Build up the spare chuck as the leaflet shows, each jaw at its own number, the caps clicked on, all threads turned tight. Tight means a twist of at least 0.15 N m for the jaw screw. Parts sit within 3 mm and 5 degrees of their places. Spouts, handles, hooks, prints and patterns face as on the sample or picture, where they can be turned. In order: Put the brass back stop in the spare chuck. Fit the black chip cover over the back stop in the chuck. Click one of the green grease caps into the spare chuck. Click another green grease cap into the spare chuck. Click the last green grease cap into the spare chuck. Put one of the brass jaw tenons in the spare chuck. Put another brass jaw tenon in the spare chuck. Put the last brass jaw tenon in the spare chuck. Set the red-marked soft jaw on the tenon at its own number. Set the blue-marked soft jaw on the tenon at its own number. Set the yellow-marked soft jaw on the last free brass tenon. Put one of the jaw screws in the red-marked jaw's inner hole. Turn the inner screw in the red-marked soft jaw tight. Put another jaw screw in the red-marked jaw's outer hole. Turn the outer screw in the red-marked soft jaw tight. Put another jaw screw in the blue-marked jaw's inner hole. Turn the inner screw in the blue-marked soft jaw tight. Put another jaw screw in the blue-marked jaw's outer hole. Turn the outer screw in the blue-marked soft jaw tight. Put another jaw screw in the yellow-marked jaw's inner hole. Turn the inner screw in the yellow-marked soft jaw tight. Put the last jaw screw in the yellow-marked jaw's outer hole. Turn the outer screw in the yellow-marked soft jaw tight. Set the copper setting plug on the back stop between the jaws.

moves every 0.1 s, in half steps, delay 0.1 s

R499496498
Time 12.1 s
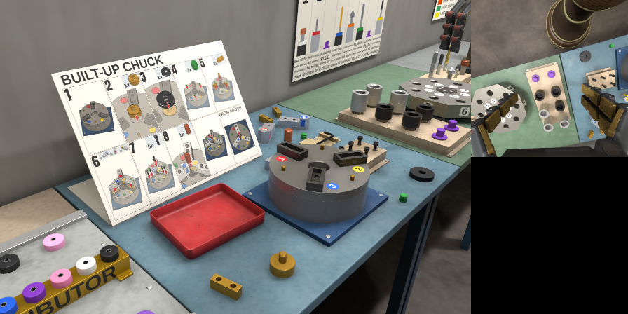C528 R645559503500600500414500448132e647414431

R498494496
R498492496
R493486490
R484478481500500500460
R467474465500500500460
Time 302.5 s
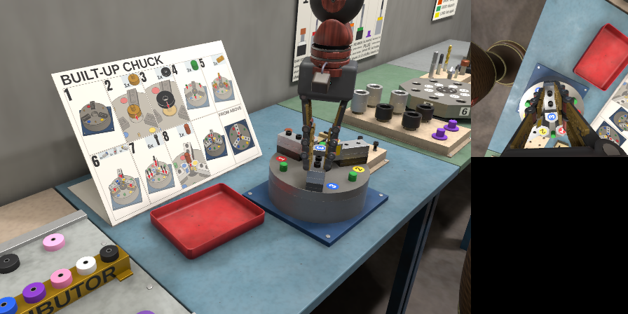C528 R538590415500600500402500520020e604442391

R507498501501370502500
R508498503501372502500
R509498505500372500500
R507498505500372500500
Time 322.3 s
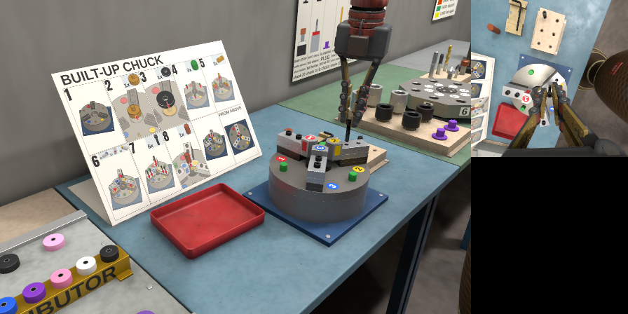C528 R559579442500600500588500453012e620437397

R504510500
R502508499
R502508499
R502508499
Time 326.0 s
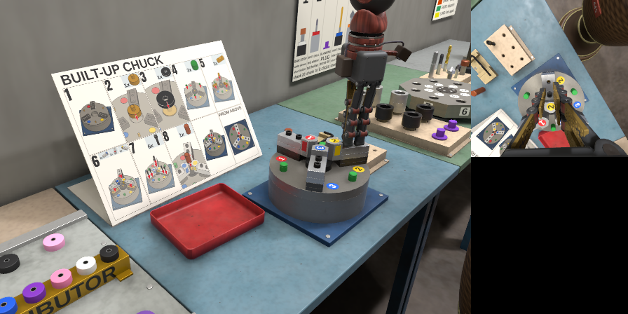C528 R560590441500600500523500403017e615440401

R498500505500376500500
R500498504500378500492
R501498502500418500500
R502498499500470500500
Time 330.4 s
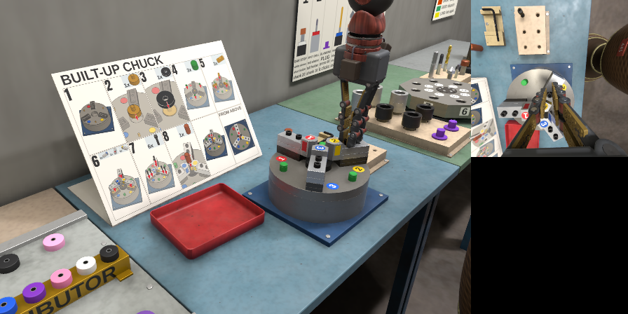C528 R560590442500600501562500422012e614441401

R505494496498582501505
R504494498500530500500
R503494501500462500500
R500496504500406500500
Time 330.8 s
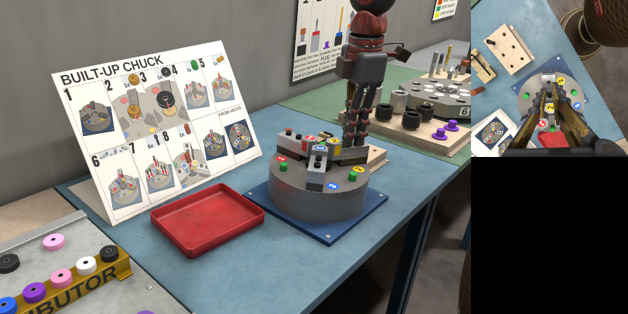C528 R561590441500600500523500403016e615441401

R498498505500376500500
R498500505500378500492
R498498501500418500500
R502498499500470500500
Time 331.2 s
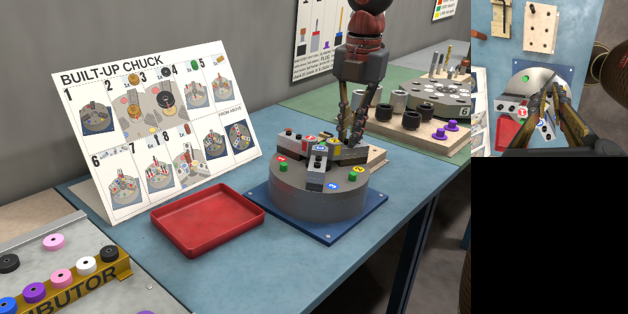C528 R560590442500600500585500448013e614441401

R505496496500540500500
R506496495500594500500
R507496492500624500496
R505496493500622500510
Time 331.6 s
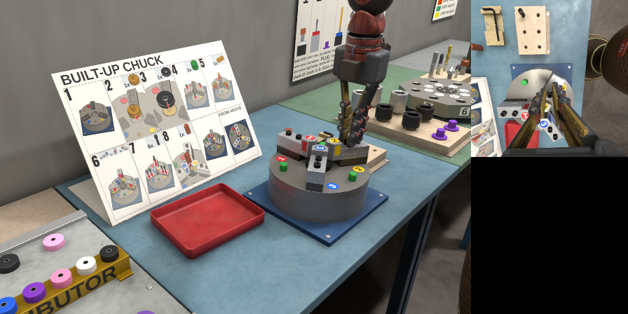C528 R560590442500600500563500422012e614441401

R504494494498582501505
R503494496498530501500
R501496502500460500500
R500496504500406500500
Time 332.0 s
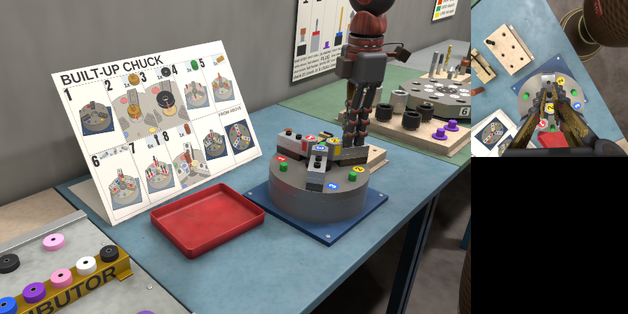C528 R561590441500600500523500403015e614441401

R498498505500378500500
R498498505498380501492
R501498502500418500500
R503498501501470502500
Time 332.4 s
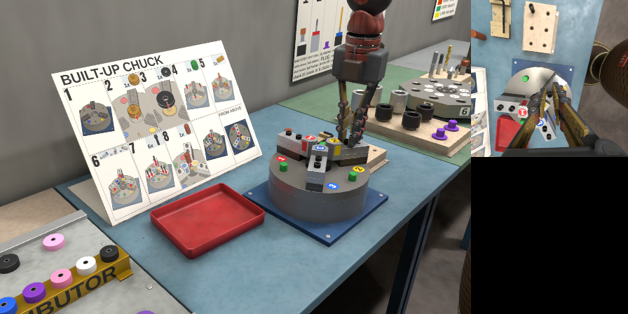C528 R560590442500600500585499448013e614441402

R505496497501538502500
R507496497500594500500
R508496494500624500496
R508496494500620500500
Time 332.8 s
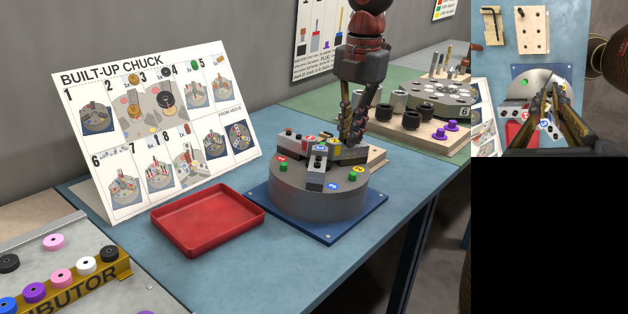C528 R560590442500600500563500422012e614441401

R505496496500578500500
R504496498500534500500
hold
R504496500500500500500
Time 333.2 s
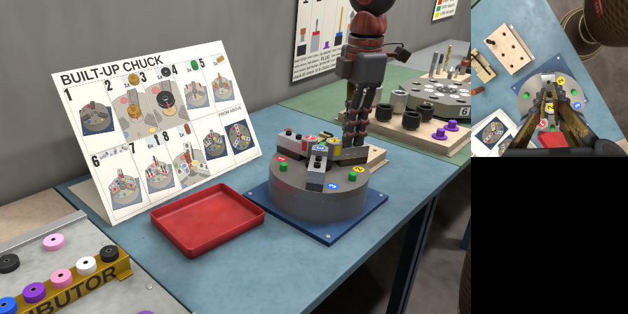C528 R560591441500600500520500402012e615441401

hold
R504494500500500500510
R504494498500504500505
R503492501500478500500
R502494504500428500500
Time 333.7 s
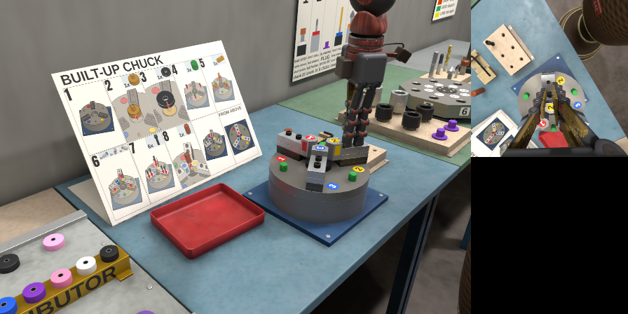C528 R560591441500600500519500402012e615441401

R500494504500386500500
R498496505500372500500
R497498504500396500492
R498498501500440500500
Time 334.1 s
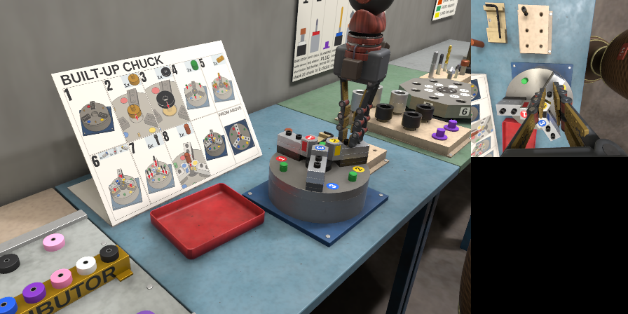C528 R560590442500600500581500441016e614441401

R502496499500504500500
R506496495500570500500
R508496494500614500500
R507496492500628500496
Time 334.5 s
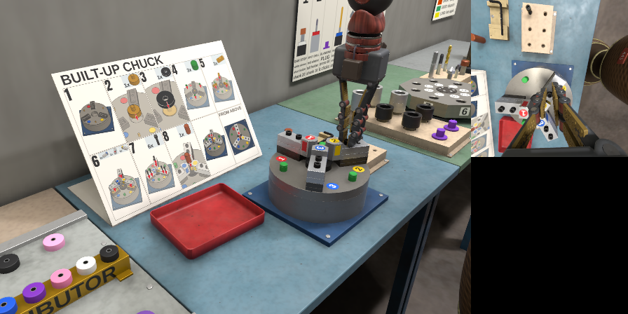C528 R560590442500600500571500430012e614441401

R505494493500604500510
R503494496500558500505
R502494499500494500500
R502496504500430500500
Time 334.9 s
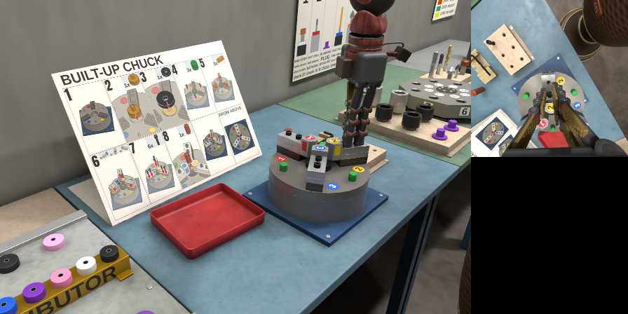C528 R561590441500600500520500402013e615440401

R500496504500388500500
R498498505500372500500
R497498504500396500492
R501498502500442500500
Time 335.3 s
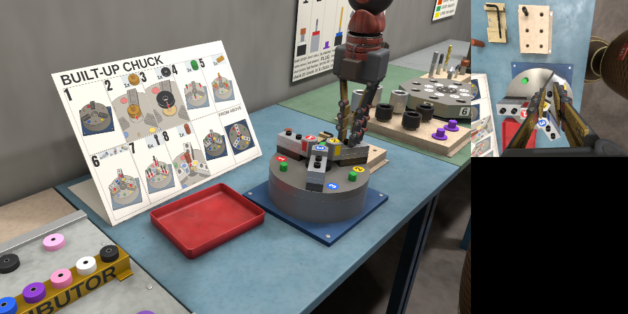C528 R560590442500600500581500442017e614441401

R504498498500506500500
R507498497500570500500
R508496494500612500500
R508496494500628500496
